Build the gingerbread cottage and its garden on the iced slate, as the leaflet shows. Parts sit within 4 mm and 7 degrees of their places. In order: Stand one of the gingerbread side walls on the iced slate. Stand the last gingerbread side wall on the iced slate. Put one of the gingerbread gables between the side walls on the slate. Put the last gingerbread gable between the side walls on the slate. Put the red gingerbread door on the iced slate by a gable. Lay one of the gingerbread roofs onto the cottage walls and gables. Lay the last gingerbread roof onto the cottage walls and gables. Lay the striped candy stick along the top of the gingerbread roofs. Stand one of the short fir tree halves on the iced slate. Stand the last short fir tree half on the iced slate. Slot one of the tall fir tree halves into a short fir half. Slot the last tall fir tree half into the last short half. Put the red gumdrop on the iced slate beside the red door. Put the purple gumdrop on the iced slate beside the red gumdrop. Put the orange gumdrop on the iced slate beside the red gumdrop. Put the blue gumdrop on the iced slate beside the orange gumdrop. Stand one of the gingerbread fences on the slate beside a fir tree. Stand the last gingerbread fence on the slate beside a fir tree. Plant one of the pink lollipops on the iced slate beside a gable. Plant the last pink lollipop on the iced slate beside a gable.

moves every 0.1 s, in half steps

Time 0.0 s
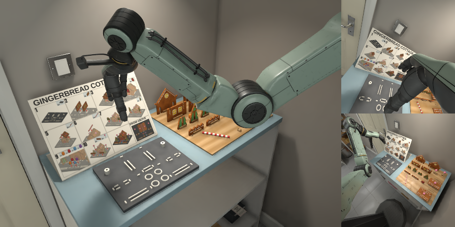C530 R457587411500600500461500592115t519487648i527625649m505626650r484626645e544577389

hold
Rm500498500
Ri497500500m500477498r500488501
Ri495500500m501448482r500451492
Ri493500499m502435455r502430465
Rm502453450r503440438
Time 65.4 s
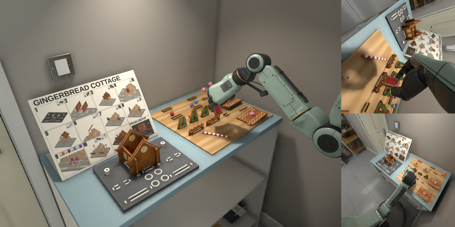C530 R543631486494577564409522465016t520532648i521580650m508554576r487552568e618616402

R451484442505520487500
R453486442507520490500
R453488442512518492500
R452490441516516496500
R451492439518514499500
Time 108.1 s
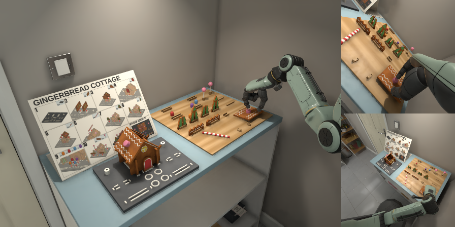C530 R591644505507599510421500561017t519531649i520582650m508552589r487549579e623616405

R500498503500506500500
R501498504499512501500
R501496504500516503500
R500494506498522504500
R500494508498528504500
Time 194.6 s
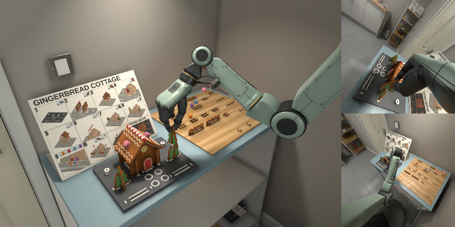C530 R496623435494600496413493451000t519545648i522566650m508554576r487552568e588607416

R500510500500500500500
R499510499
R500510500
R500510500
R500510500
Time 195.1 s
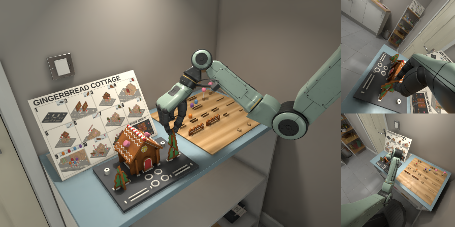C530 R496626435495600496413493451000t519545648i522566650m508554576r487552568e589608416

R501510499
R500510500
R500512500
R500512500
R501510499
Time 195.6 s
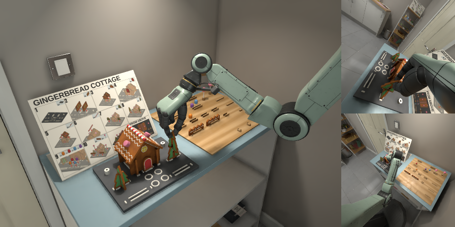C530 R496629434494600496413493451000t519545648i522566650m508554576r487552568e590608415

R501510499
R500510500
R500510500
R500510500
R500510500
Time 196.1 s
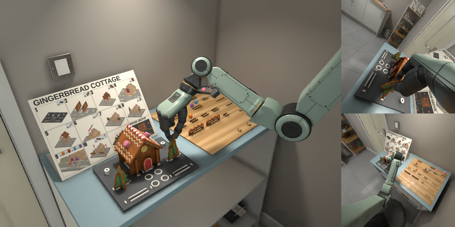C530 R496632434495600496413493451000t519545648i522566650m508554576r487552568e591609414

R500510500
R500510500
R500510500
R500510500t502509498
R501512501
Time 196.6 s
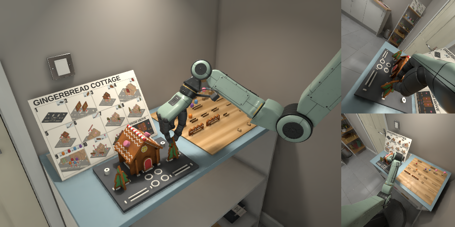C530 R496635434494600496413493451000t520545648i522566650m508554576r487552568e592609414

R501512501
R500510500
R500510500
R500510500
hold
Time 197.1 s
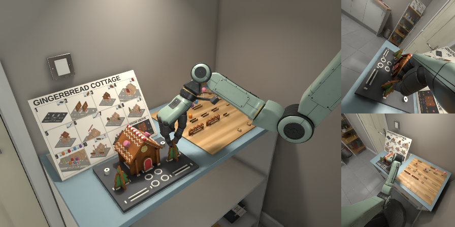C530 R496638435494600496413493451000t520545648i522566650m508554576r487552568e593609414

hold
R501500499
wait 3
Rt501504499i501496499
R500498500t500499500i500499500
Ri500501500
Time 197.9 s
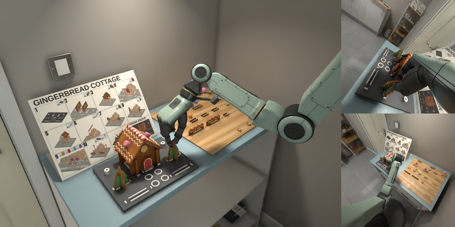C530 R496638434494600496413493451000t520544648i522567650m508554576r487552568e593609413

Rt500499500
Ri500501500
Rt501499500i500501500
Rt500495500i499505500m500500501r500500501
R500496500t500491500i499509500m500501504r500498505
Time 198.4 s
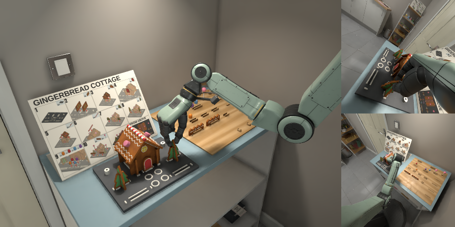C530 R496638434494600496413493451002t520541648i521571650m508554576r487552568e593609413

R500480500t500491500i499510500m500498508r500497508
R500462503t500494500m500498509r500497508
R499458520503502503500i499503500m500499507r500499506
R500464541506502503500m500500503r500500504
R500484569508504503500m500500503
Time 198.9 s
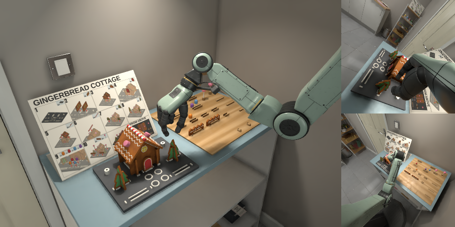C530 R496629441492600500413493452013t520533648i520579650m508553586r487549579e590608416

R501506591513506505500
R499518598514506506500m500500502
R499518598514506506500m500500502
R499518598515508507500
R499516598515508507500
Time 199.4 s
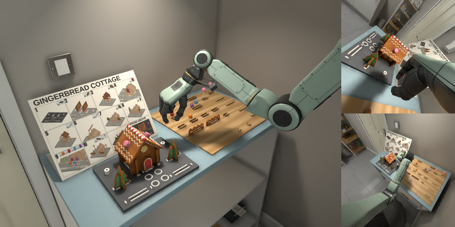C530 R495634468487598512410494457013t520533648i520579650m508552590r487549579e589605424

R502518598517506506500
R500518599517506506500
R499518598515508507500
R498516596515508507500
R498516596515506507500
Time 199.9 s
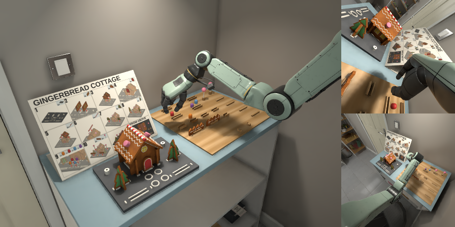C530 R495638496483595527408494462013t520533648i520579650m508552590r487549579e588601433

R499518595515506507500
R499520583514506506500
R500522566513506505500
R500526541
R500530517504502502500
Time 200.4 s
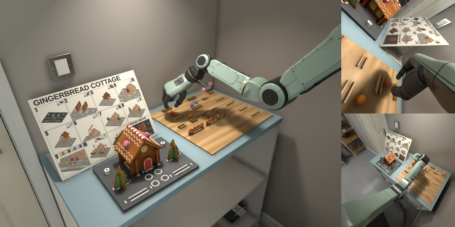C530 R495645514481592536406494465013t520533648i520579650m508552590r487549579e587596442

R498520504
R499508499
hold
hold
R499512499
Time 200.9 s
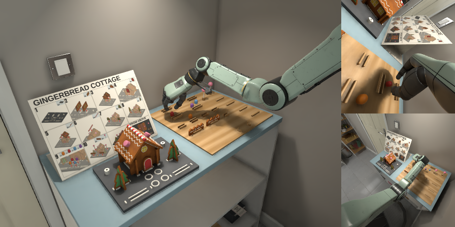C530 R495647514481591537406494465013t520533648i520579650m508552590r487549579e587597441

R499526499
R499530499
R500526500
R501514499
hold
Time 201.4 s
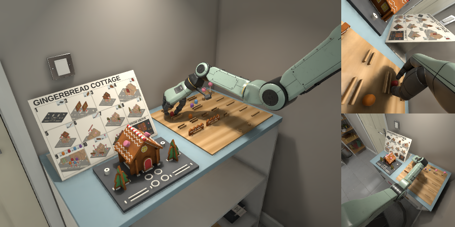C530 R495653514481591536406494465013t520533648i520579650m508552590r487549579e587597441

hold
R500500500
Rt500501500i500499500
Rt500504500i501496500
hold
Rt500504500i501495500
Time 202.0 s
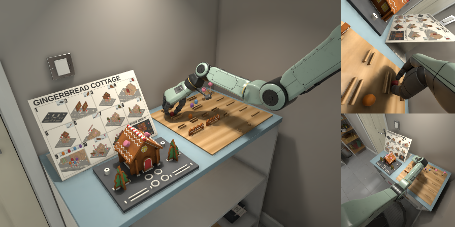C530 R495653514481591536406494465008t520537648i521576650m508552590r487549579e587597441

Rt500504500i500496500
Ri500496500
Rt500504500i500496500
Rt500501499i500498499
Rt500505498i501494498m500500497r500500498
Rt501509497i502491497m500499496r500500496
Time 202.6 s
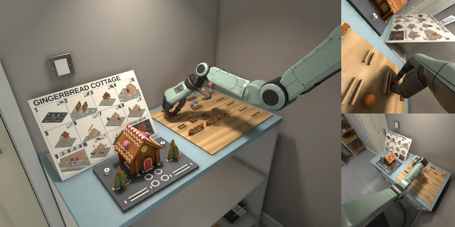C530 R495653514481591536406494465004t520539648i521572650m508552589r487549579e587597441

hold
Rt501509498m500500496r500500497
Rm500500496r500500497
Rm500500496r500500497
Rm500500496r500501497
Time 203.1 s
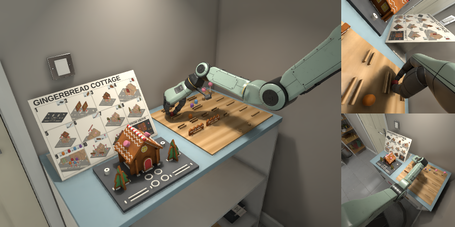C530 R495653514481591536406494465003t520540648i522572650m508552583r487549573e587597441

R500496500m500500496r500501497
R500482500
R500462500m500500497r500501497
R500442500
R499428496m500501498r500501498
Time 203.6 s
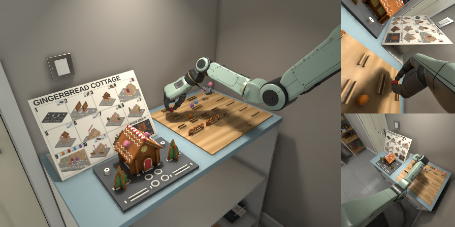C530 R495645514481591537406494465003t520540648i522572650m508552578r487551569e587597441

R491420481500496500500
R480422464503494500500
R469440441504492502500m500501499r500501499
R462460425507488502500
R460476414507488502500
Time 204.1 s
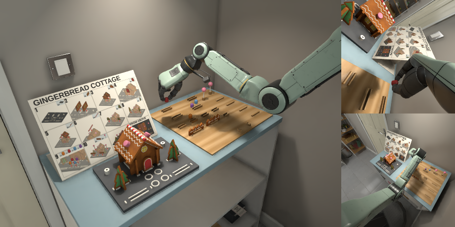C530 R489627502477589539409494459004t520540648i522572650m508554576r487552567e585598437

R458484410507488502500
R463490409507486502500
R466488409507486504500
R470488407507486504500
R474486406507486504500
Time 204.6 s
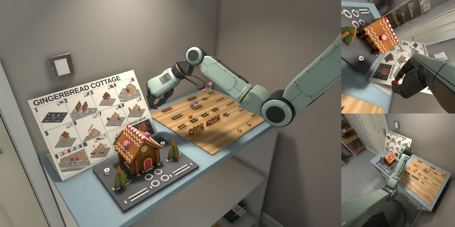C530 R478623477470586542415496448004t520540648i522572650m508554576r487552567e584603425

R480484406507488504500
R483484406507488504500
R485484403506486506500
R491482404506486506500
R494482404506486506500
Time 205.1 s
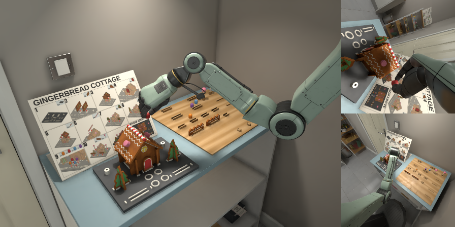C530 R473618451461581544422496438004t520540648i522572650m508554576r487552567e586607413

R498482405506486506500t502509498
R504480405506488506500
R508478404503488506500
R511478404504486507500
R514484407504486507500
